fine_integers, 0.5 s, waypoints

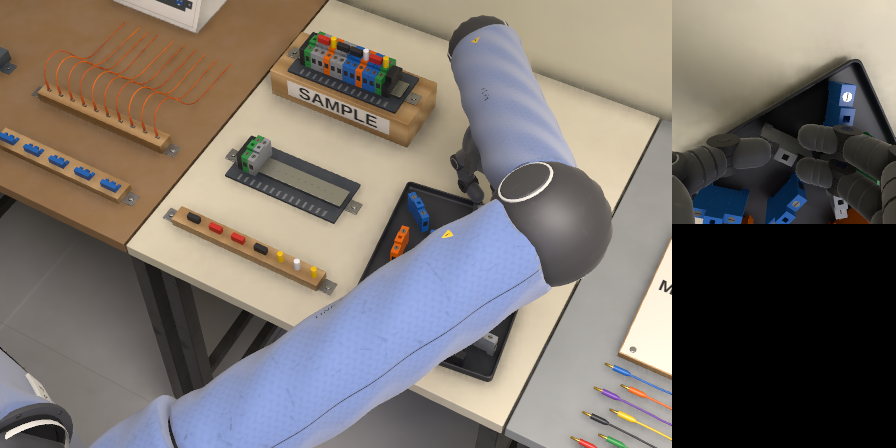R 874 -123 865, -1 -1 -100, -19 -98 1, 21, tips 0 -22 158, 15 21 160, -15 21 160. Base. Camera 27 -706 2181, 40 44 -80, 72 -69 -2
87379,-12255,86458,31199,-3044,-138,2063,0,-2218,15797,1517,2062,15987,-1517,2128,15978,0,0,0

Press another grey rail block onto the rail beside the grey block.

87344,-12274,86215,31190,-3050,-136,1152,0,-1817,15893,1517,1612,15987,-1517,1676,15972,2,1,3
